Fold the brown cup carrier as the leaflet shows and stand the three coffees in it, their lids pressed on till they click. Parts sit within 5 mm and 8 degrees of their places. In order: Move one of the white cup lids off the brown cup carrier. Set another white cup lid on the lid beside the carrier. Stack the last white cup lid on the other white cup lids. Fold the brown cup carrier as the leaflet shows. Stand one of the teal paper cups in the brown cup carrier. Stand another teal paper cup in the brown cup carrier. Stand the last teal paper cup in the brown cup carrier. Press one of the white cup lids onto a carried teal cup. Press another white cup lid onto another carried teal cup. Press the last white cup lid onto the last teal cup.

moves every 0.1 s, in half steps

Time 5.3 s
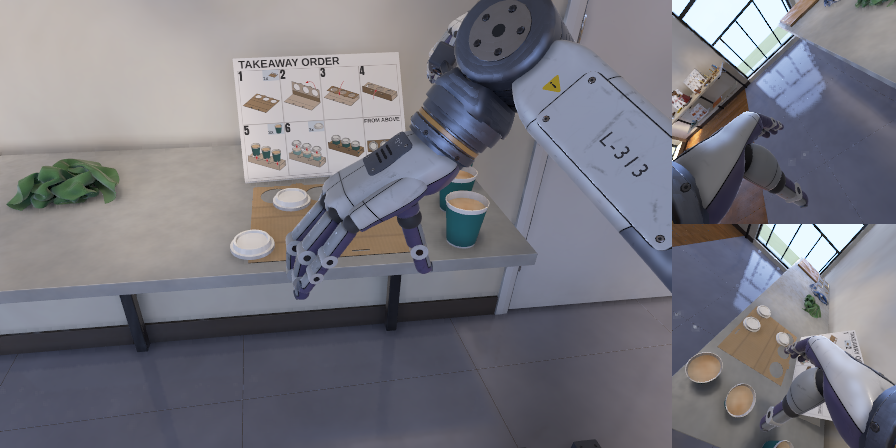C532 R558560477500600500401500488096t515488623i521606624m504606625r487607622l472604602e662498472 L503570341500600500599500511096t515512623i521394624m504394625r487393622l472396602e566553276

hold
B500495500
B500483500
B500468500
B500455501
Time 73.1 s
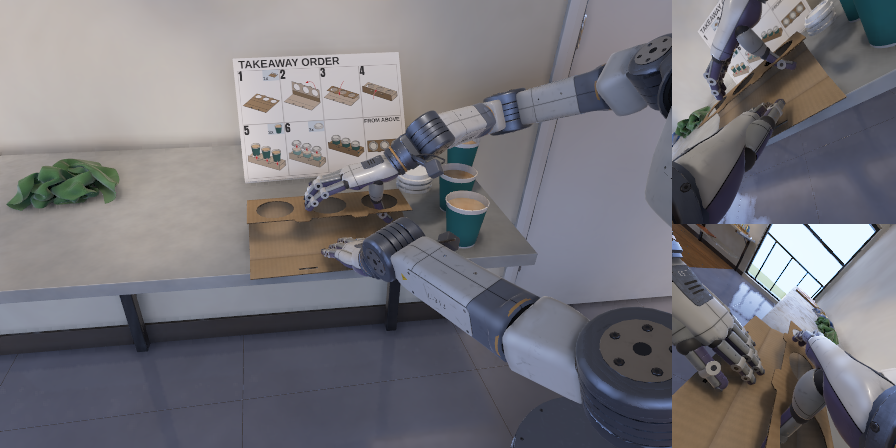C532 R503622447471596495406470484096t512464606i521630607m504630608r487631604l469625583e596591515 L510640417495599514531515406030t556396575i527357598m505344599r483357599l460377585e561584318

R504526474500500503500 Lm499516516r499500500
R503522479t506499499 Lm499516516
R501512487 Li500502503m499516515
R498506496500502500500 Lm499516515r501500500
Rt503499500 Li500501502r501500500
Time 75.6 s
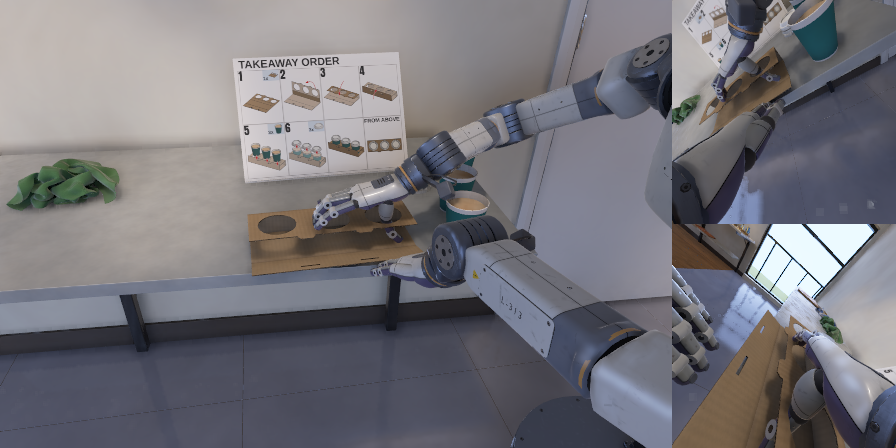C532 R507628441470595494406470485096t515463605i521630607m504631608r487631604l469625583e597596513 L533633395500600500533500406027t556396575i527357597m505352607r482356598l460377585e568575295

R499514504 L513518504m500493493
Rt500501501m500499500
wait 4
Rt499501501
L497502500
hold
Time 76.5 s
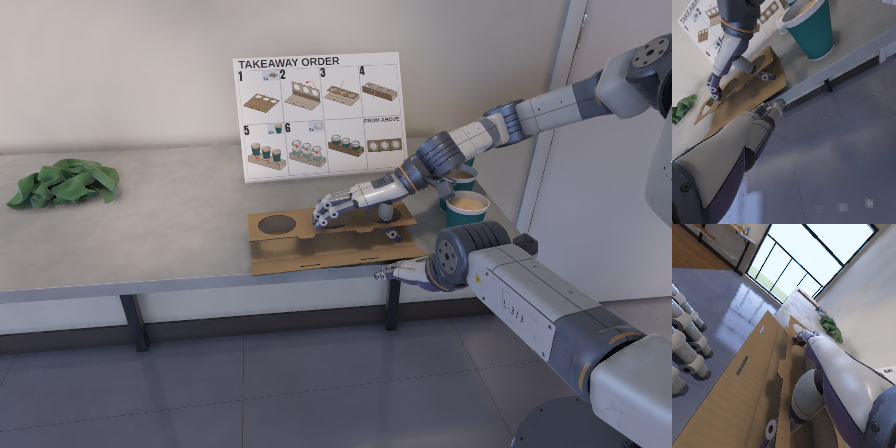C532 R507628441470595494406470485096t515463605i521630607m504630608r487631604l469625583e597596512 L533634395500600500533500406030t556396575i527357597m505346602r482356598l460377585e568577295

hold
R499514501502496504500 L502504515500498500500
R500514500502494504500 L507506531500494500500
L504504538
L495498539
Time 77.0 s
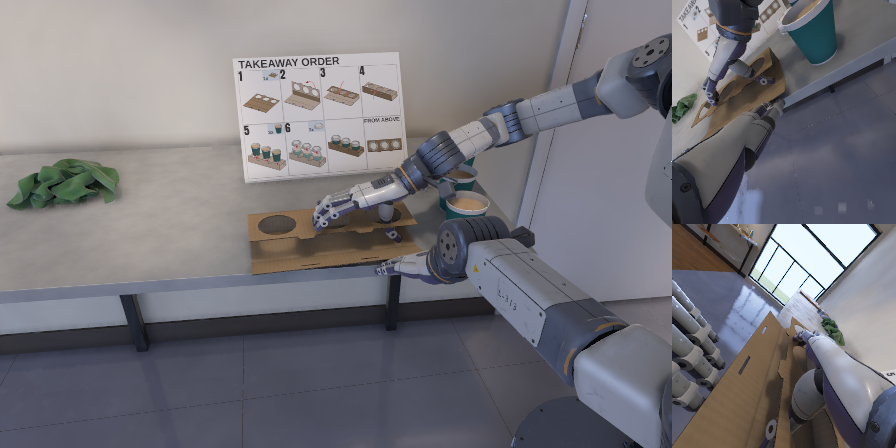C532 R507628441470595494406470483096t515463605i521630607m504630608r487631604l469625583e597596513 L534635400500600500535500406030t556396575i527357597m505347602r482356598l460377585e566578299

L491484535m500500499
L495474530m500499498
L494468527
L494470527m500498498
L493474529m500497497
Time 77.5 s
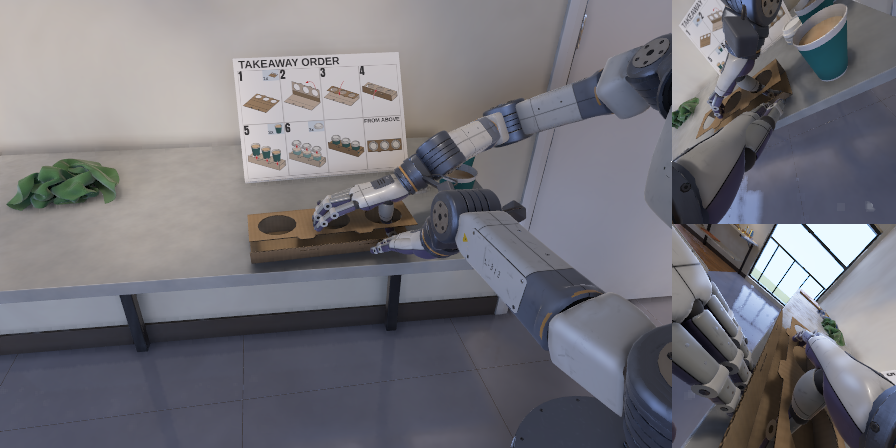C532 R507628440470595494406470483096t515463605i521630607m504630608r487631604l469625583e597596513 L533629408501600499536499407027t556396575i527358598m504350605r482356598l460377585e562576306

L494480527m500496496
R499514504500500503500 L495488520i500498498
hold
R497516503500500503500t501501501 L496496507i501497497m501494494
R497516503501500501500 Lm501494493
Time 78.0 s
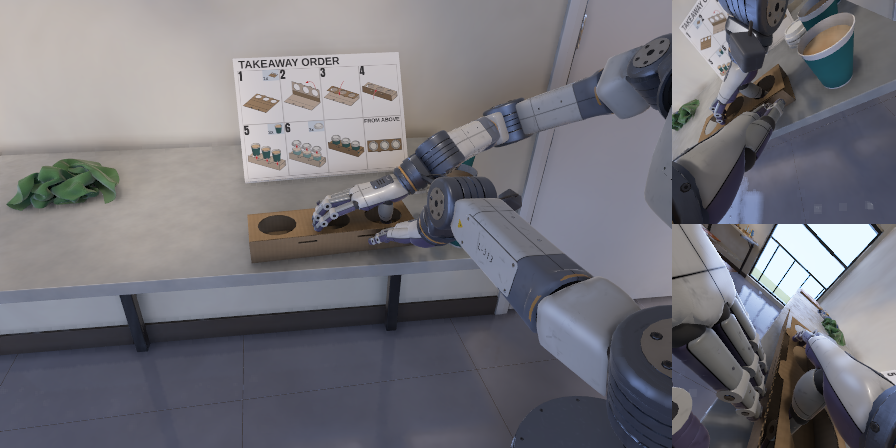C532 R507628441471595494406470483096t514463605i521630607m504630608r487631604l469625583e597596513 L532627411501600499536499407028t556396575i527357598m504351607r482356598l460377585e561575309

Rt502501501 L498498509
L498498509i500498497m501494492
L496498513i500497496m501492491e496494507
R500516503499500501500 L497498516m501491490
Rt502501502 L497498519i500500499m501491489
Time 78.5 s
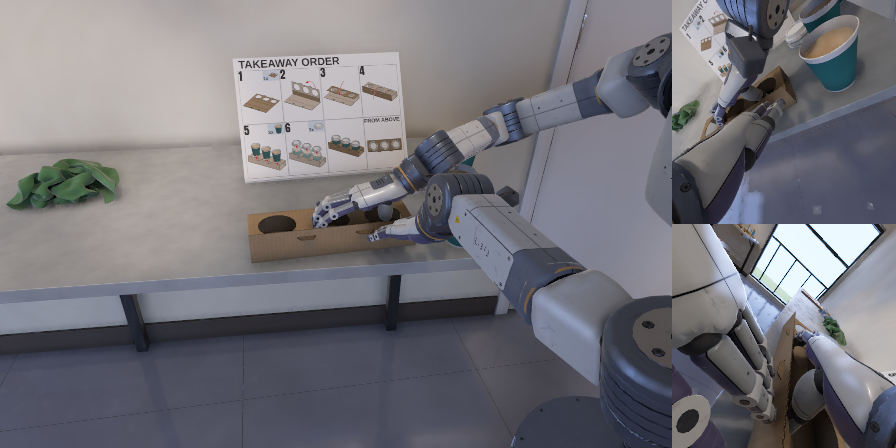C532 R507628441472596494406471482096t513463605i521630607m504631608r487631604l469625583e596595513 L532627413501600499536499407030t556396575i527354594m504350606r482356598l460377585e560574311

L497500519i500502502m501492490
R499514501t504501502 Lm501491488
Rm501499501 L497500506
Rt506500501 L501500490m502490486
Rt507500501 L504500474m502490486
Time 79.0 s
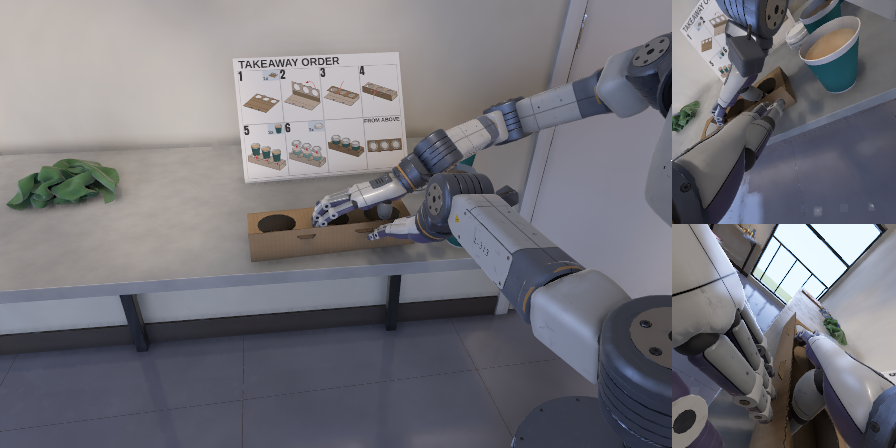C532 R506628441472596493406471482096t513463605i521630607m504631608r487631604l469625583e596595513 L532626413500600500536500407030t556396575i527356596m505346601r482356598l460377585e560575311

Ri500500499 L505500464m502491486
Rt507501501 L506502463m500497495
L503502476m499501501
Rt506501501 Lm499502503
Ri500500501m501498501
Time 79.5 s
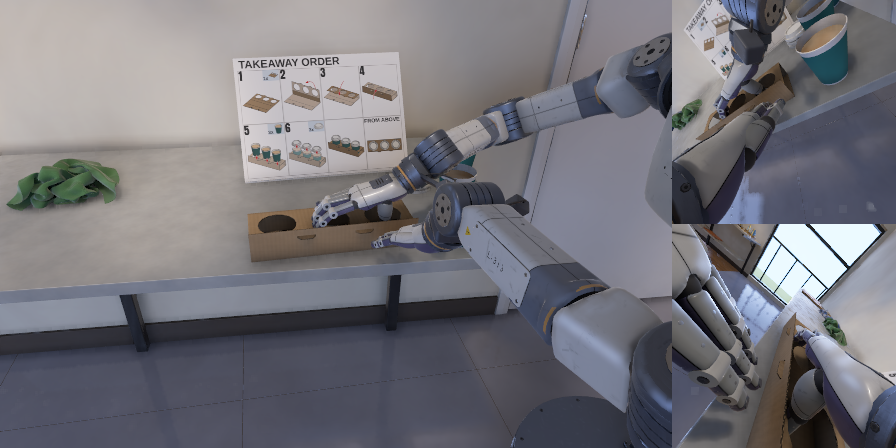C532 R507628441472596494406471482096t515463605i521630606m504631608r487631604l469625583e596595513 L533626407500600500535500406031t556396575i527356596m505345601r482356598l460377585e562575305

hold
R499514499 L499498499
R493504499t504501501 L499474499
R486492501m500499501 L499448499
R482478517501502501500 L497426500
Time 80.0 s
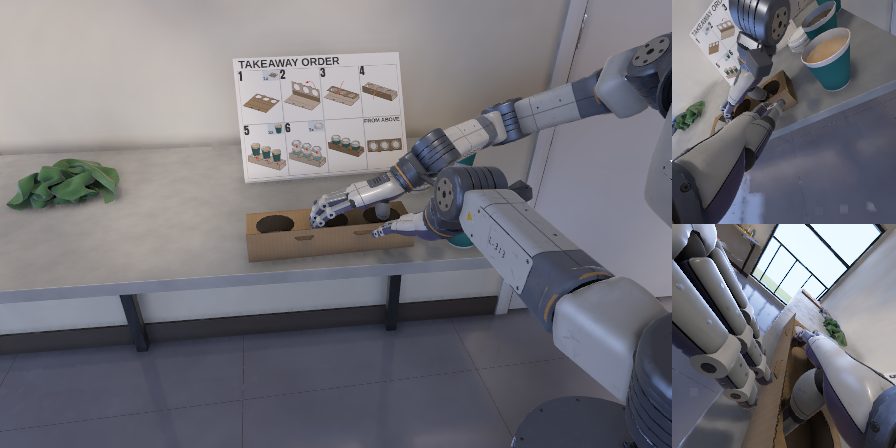C532 R505627441472596494406471482096t519463605i521630607m505629609r487631604l469625583e596595512 L533619407500600500535500406031t556396575i527356596m505344600r482356598l460377585e562572305

R483464533501502499500t499501501 L500418497e491454495
R489444533t497500501m499501500 L504414487500494500500e495446488
R491426525501500496500t496500500m499501499 L505416470500486500500
R491416516504500487500 L505430440500478500500
R492420512504500477500 L508448413499472499500
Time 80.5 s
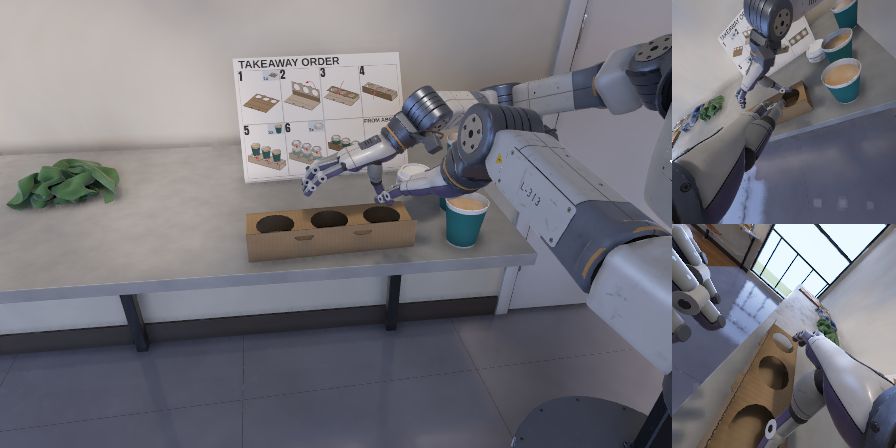C532 R502610448479598496404478482096t515464606i521630607m504630608r487631604l469625583e592586515 L534598398500600500546500411031t556396575i527356596m505344600r482356598l460377585e562560298

R493438507504500477500 L509456400499468499500
R495458506503500481500 L512458400500466500500
R499480504 L513458402500466500500
R500494503501500496500 L510460405499466499500
L508468422499472499500e550474448
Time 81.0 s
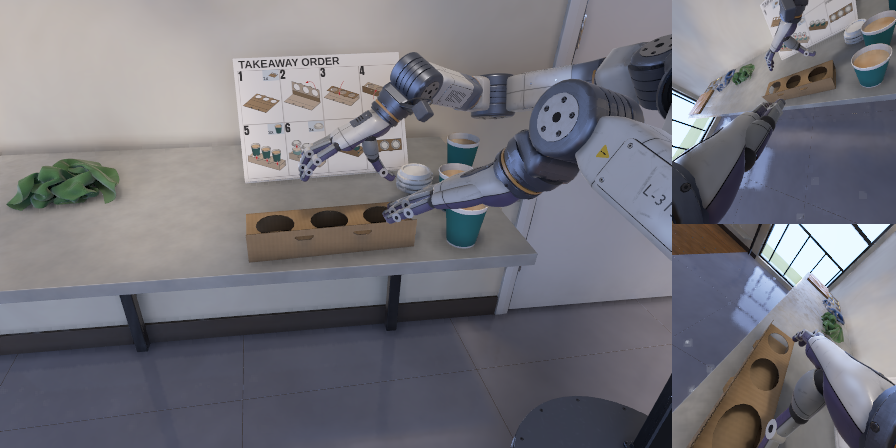C532 R502602449490599498402490482096t515464606i521630607m504630608r487631604l469625583e585581513 L537588374500600500569500428031t556396575i527356596m505344600r482356598l460377585e577554278

Re500494503 L505476443500480500500
L503488470500490500500
hold
L500502500499500499500
L499500501
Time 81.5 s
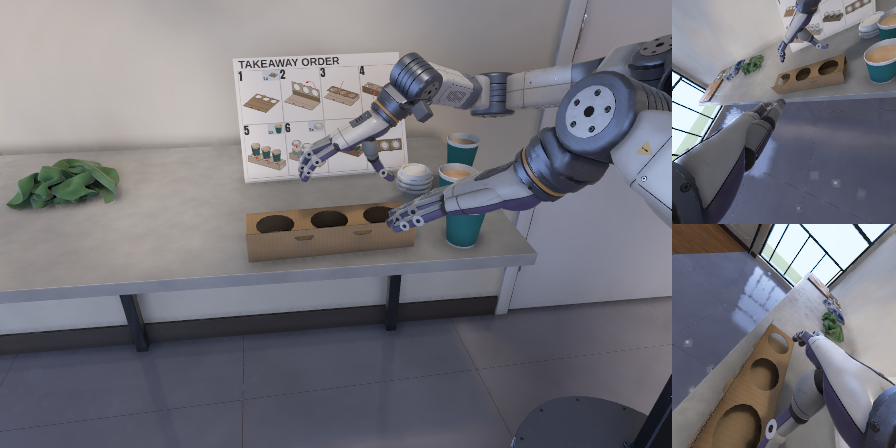C532 R502603449490599498402490482096t515464606i521630607m504630608r487631604l469625583e585580514 L538585366500600500576500435031t556396575i527356596m505344600r482356598l460377585e583551273

hold
hold
R501498499
L501500499
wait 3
Rt500501501i500499501
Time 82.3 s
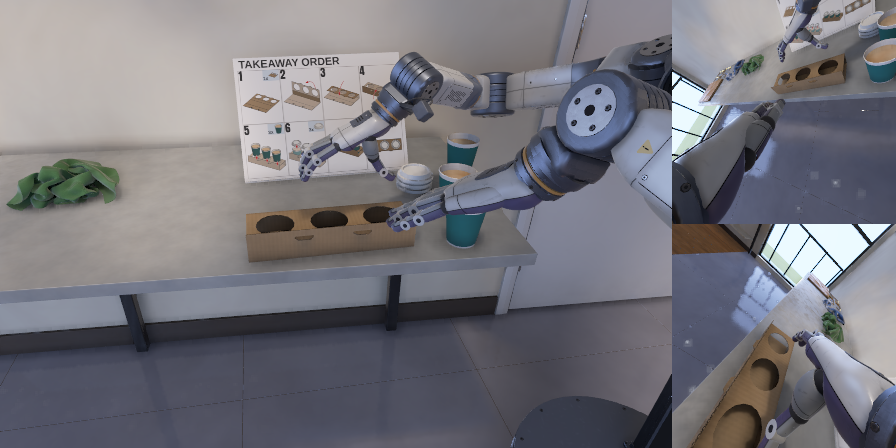C532 R502602449490599498402490482096t515464606i521630607m504630608r487631604l469625583e585580514 L538585366500600500576500435031t556396575i527356596m505344600r482356598l460377585e583551273

Rt500505505i501494506m501497503r500491505l500498502
Rt502512511i502487512m502489510r500458511l501482516
Rt499519514i502480514m502482514r501421489l506440519
Rt500518511i502481511m502481513r502426464l509420490
Rt502512506m501486507r504459457l507439460
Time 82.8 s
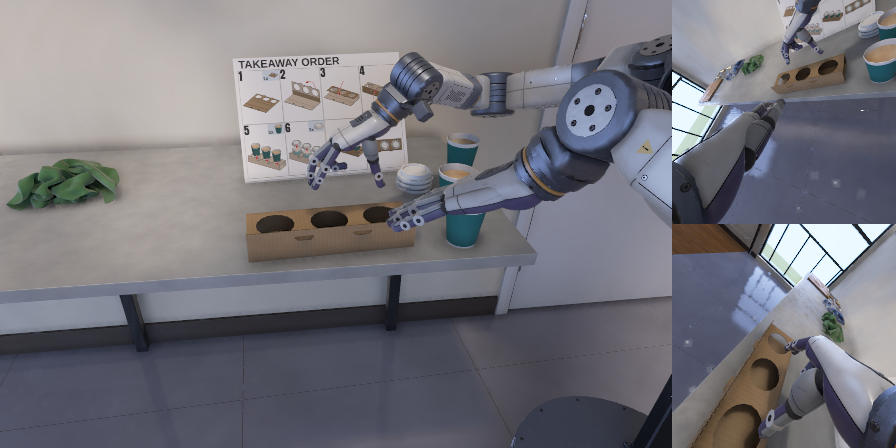C532 R502602449490599498402490482096t515482620i523610622m506613622r488551595l475563601e585580514 L538585366500600500576500435031t556396575i527356596m505344600r482356598l460377585e583551273

Rt501506503l504476460
Rt499502501m500498501
Rr500499494l501501494
R510500501500496500500t499506501i500496501m500494500
R528500498500488500500t500505501m500494500r500500497l500500499
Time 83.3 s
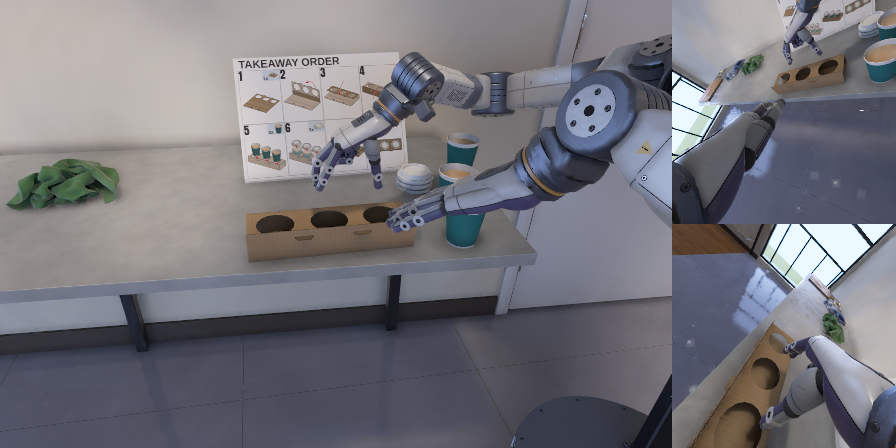C532 R504602449490599498403490479096t515491624i524603625m506603625r490540566l479539560e586580514 L538585366500600500576500435031t556396575i527356596m505344600r482356598l460377585e583551273

R548498497501478499500i500497501m500499500
R562498497503470497500i500498500m500499500
R571500496503466497500
R575500497501466496500m500498500
R575500497501466496500
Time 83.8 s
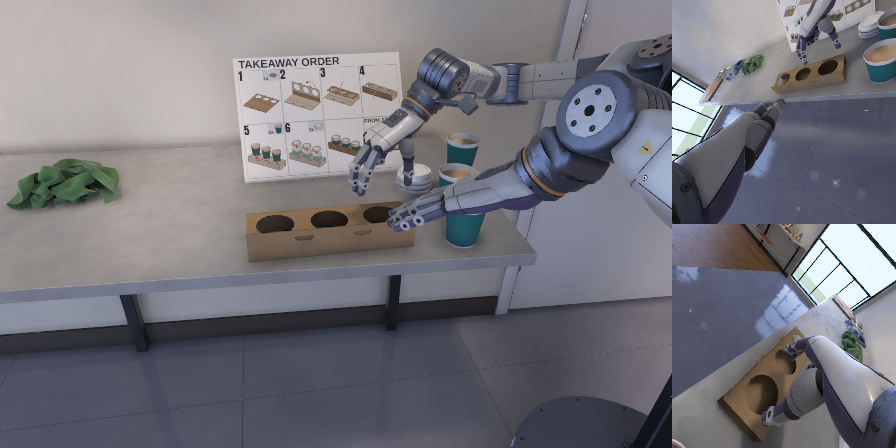C532 R521602448493600498412492453093t515493624i524600625m506601625r490540566l479539560e596576522 L538585366500600500576500435031t556396575i527356596m505344600r482356598l460377585e583551273

R576500496501464496500
R576500496503464494500
R573500496503464494500
R573500496501464496500
R576500496501464496500
